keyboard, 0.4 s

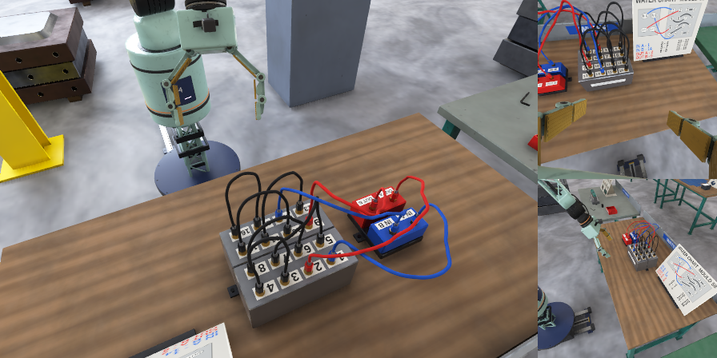R -132 461 614, 5 86 -51, -100 1 -7, 176. Base. Camera 721, -2 73 68, 100 3 0

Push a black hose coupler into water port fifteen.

esc
